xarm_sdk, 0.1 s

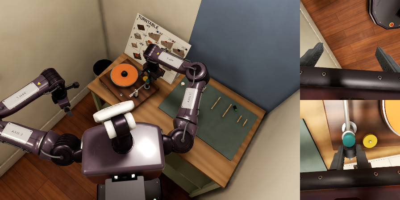R 572 -176 117, 0 0 -100, 78 62 0, 22. L 384 302 188, 0 0 -100, -94 -34 0, 110. Base. Camera -188 -26 1293, 46 -10 -88, -9 -99 6
right.set_servo_cartesian([571.6, -175.6, 116.8, 179.8, 0.1, 128.6])
right.set_gripper_position(172)
left.set_servo_cartesian([384.0, 301.8, 188.1, -180.0, -0.1, -69.9])
left.set_gripper_position(850)
base.move(0.0, 0.0, 0.0)

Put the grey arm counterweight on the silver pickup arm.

right.set_servo_cartesian([571.6, -175.4, 117.1, 179.8, 0.1, 128.6])
right.set_gripper_position(265)
left.set_servo_cartesian([384.0, 301.7, 188.1, -179.9, -0.1, -69.9])
base.move(-0.1, 0.1, 0.0)
